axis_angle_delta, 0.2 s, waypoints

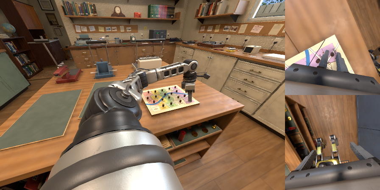R 306 -153 331, 0 0 -100, 0 -100 0, 110. L 502 451 43, 20 -17 -96, -65 -76 0, 24. Base. Head 72 35. Camera 67 84 403, 25 78 -57, 95 -31 0

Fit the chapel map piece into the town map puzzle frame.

right position: 0.0 0.0 0.0
left position: -0.1 -0.5 2.0; rotation: 0.04 0.62 -0.78 0.4
base: 0.0 0.0 0.0
head: -0.5 0.2
